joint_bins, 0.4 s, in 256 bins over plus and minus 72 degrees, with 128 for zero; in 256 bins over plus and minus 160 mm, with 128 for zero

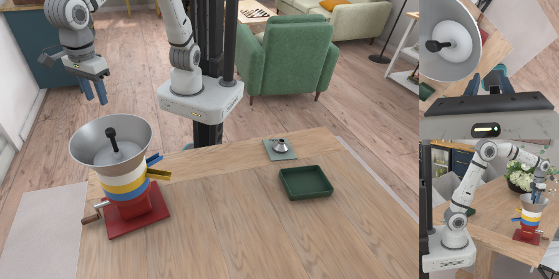R joints -3 16 92 0 73 3, 567 29 364, -1 0 -100, 0 -100 0, 42. Torso joints 485. Base. Camera 972 600 756, -67 -35 -66, -47 88 0

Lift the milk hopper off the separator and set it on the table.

116 142 101 128 142 140 98 128 128 128 128
